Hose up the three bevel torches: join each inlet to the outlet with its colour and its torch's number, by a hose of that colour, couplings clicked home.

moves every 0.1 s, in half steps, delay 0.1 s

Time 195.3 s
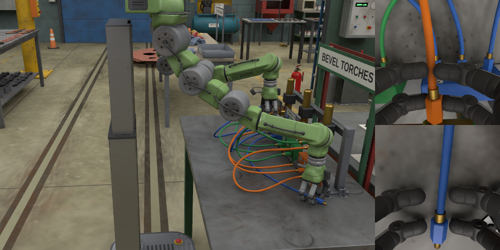C521 R615686544504600496572500569021t518482630i518518630m482519631r482481631e543606575 L598649669504600500497500600003t519503628i518484630m482485630r482510628e521600686

R495506503t500503500i500495500m500495500r500505500 L516490504
Rt500503501i500496501m500499500r500501500 L518492504
Rt500502501i500496501m500501500 L520492504
Rt500502501i500496501r500500499 L523492505
R502506502t500503500i500495500
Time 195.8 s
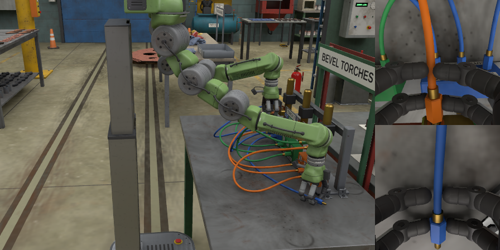C521 R614686544504600496572500569008t518488630i518512630m482516631r482484631e543606575 L599649669504600500497500600003t519503628i518484630m482485631r482510628e524599685

Rt500503500i500495500 L520494504
Rt500504500i500495500 L514494503
Rt500502499i500495498m500495498r500505498 L508494502
Rt500508494i500486491m500485492r500514492 L506494501
Rt500514490i500478484m500477485r500522485 L504494501m500526482
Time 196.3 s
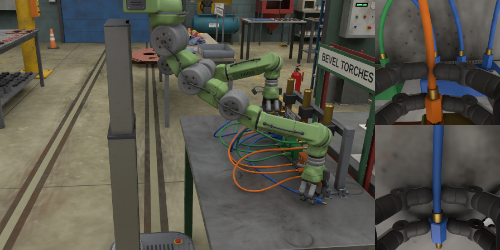C521 R615686544504600496572500569005t518489631i518510631m482516631r482485631e543605575 L599649669504600500497500600003t519503628i518484630m482485631r482510628e523599686

R500504502500500500500t500515489i500476483m500477484r500524484 L504494501
Ri500477484m500478486r500523485
Rt500514491 L503494503
Ri500477485
hold
L508492502
